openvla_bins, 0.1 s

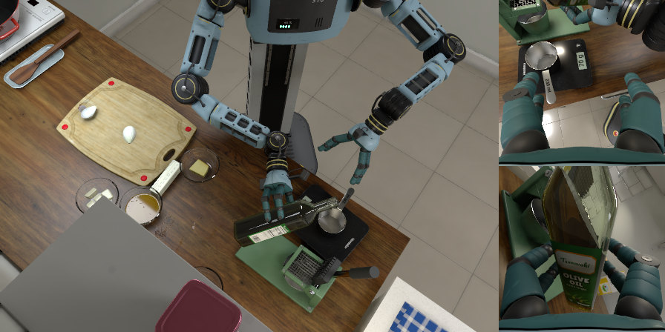R 81 142 1178, 2 91 -42, -43 -37 -83, 57, tips 18 -35 130, 19 39 131, -19 37 131, -19 -36 131. L 259 -7 1258, -58 71 40, -61 -70 37, 112, tips 19 66 131, 19 -66 131, -19 -67 131, -19 66 131. Camera 2084, 4 -49 -87

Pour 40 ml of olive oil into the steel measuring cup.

126 130 131 126 121 132 97 128 128 128 128 128 128 128 128 128 128 128 128 128 128 128 128 128 128 254 128 128 128 128 128 128 128 128 128 128 128 128
